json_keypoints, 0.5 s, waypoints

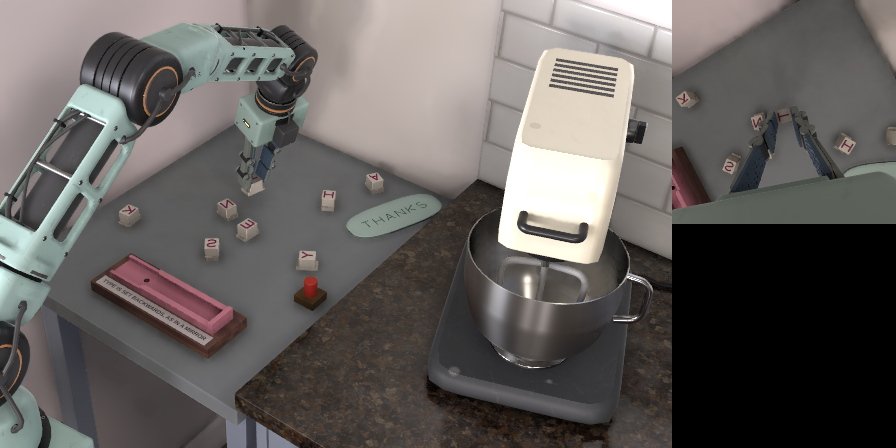R 695 53 916, 14 31 -94, 93 -36 2, 25. Base. Camera -486 -730 1903, 70 37 -61, 49 -87 3
{"arm": {"points": [678.3, 16.1, 1028.4, 674.1, 61.4, 915.2, 715.7, 45.2, 916.0]}, "base": [0.0, 0.0, 0.000]}

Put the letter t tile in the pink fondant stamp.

{"arm": {"points": [535.5, 29.7, 1054.4, 545.1, 72.5, 941.4, 573.7, 52.4, 941.6]}}
